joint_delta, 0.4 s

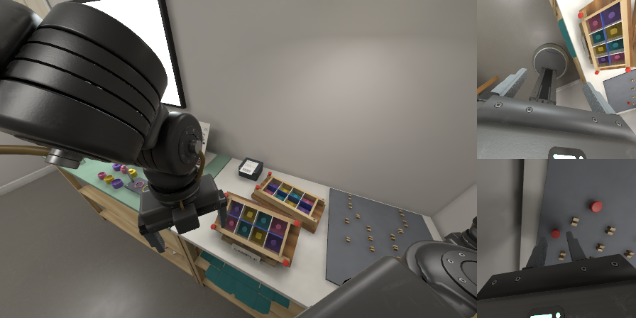R joints 79 113 -119 74 -53 14 -103, 46 -794 917, 0 0 -100, 39 92 0, 38. L joints 137 -1 -96 121 -57 36 -140, 316 -20 1240, 0 0 -100, 0 -100 0, 110. Torso joints 835. Base. Camera 129 -36 1545, 73 -32 -60, -40 -91 0

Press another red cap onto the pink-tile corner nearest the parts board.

R517491464485521506492500 L499499500500500499501500 B500500500
